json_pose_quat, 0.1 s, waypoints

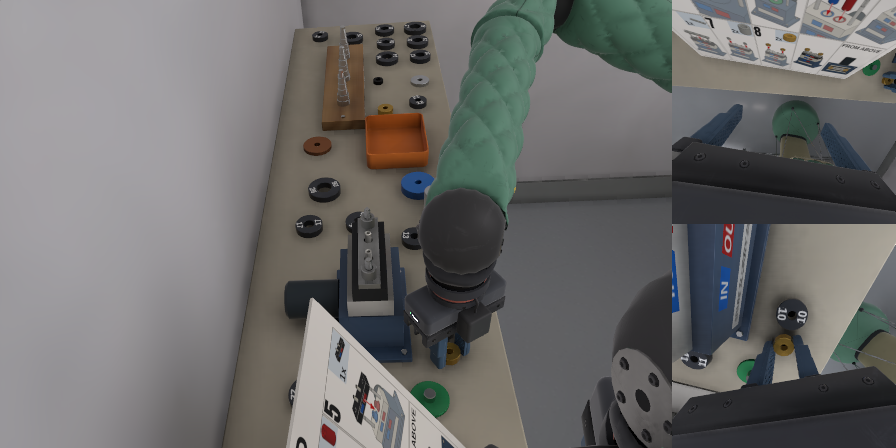R 642 -37 14, 0 0 -100, -78 -63 0, 27. L 553 264 233, 0 0 -100, 0 -100 0, 110. Camera 666 402 633, 18 -72 -67, -98 -17 -8
{"right": {"position": [0.642, -0.037, 0.014], "rotation": [0.001, 0.902, -0.433, -0.001], "gripper": 0.027}, "left": {"position": [0.553, 0.264, 0.233], "rotation": [0.001, -1.000, 0.000, 0.001], "gripper": 0.110}}

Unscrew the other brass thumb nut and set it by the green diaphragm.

{"right": {"position": [0.643, -0.037, 0.014], "rotation": [0.002, 0.902, -0.432, -0.001], "gripper": 0.000}}
